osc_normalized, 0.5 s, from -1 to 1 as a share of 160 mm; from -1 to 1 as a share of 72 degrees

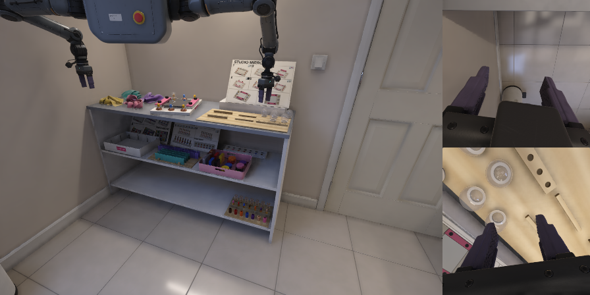R 148 -658 946, 0 1 -100, -64 77 1, 55. L 301 450 991, 0 0 -100, -53 -85 0, 76. Base. Camera -1108 -375 1239, 90 -2 -44, -2 -100 1

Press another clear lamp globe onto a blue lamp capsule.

[-0.212, -0.312, -0.166, -0.003, 0.000, -0.047, -0.17, 0.000, 0.000, 0.000, 0.000, 0.000, 0.000, -0.63, 0.000, 0.000, 0.000]
